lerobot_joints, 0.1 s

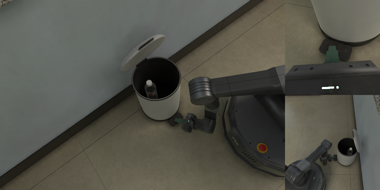R joints -69 109 78 -155 62 4, 272 476 35, 62 54 -57, 66 -75 0, 0. Torso joints 27. Camera -82 664 1332, 43 -4 -90, -38 -91 -14
{"j1.pos": -68.8, "j2.pos": 108.6, "j3.pos": 78.3, "j4.pos": -154.5, "j5.pos": 61.6, "j6.pos": 3.8, "grip.pos": 0, "t1.pos": 27.2}

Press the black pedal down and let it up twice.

{"j1.pos": -68.8, "j2.pos": 106.4, "j3.pos": 81.0, "j4.pos": -154.7, "j5.pos": 61.8, "j6.pos": 4.0, "grip.pos": 0, "t1.pos": 27.4}
